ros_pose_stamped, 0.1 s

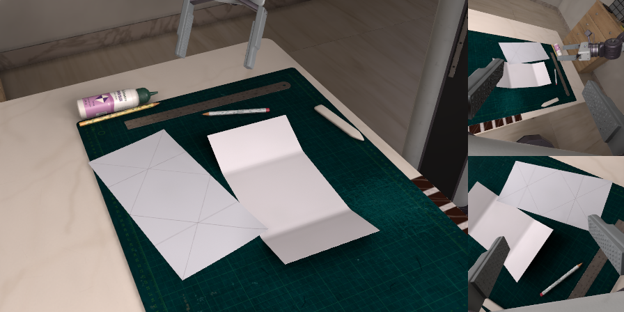R 421 -430 163, 66 0 -75, -2 -100 -2, 104. L 492 9 388, 12 -91 -40, -92 -25 30, 104. Camera 1102 -154 583, -71 -26 -65, -33 94 -1
right_pose: {position: {x: 0.4212, y: -0.4300, z: 0.1628}, orientation: {x: -0.935, y: 0.014, z: -0.354, w: 0.006}}
right_gripper: {position: 0.1040}
left_pose: {position: {x: 0.4924, y: 0.0091, z: 0.3876}, orientation: {x: 0.712, y: -0.439, z: 0.347, w: 0.424}}
left_gripper: {position: 0.1040}

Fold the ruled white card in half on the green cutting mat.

right_pose: {position: {x: 0.4674, y: -0.4356, z: 0.1474}, orientation: {x: -0.928, y: 0.089, z: -0.361, w: -0.031}}
left_pose: {position: {x: 0.4922, y: 0.0094, z: 0.3878}, orientation: {x: 0.711, y: -0.439, z: 0.348, w: 0.425}}
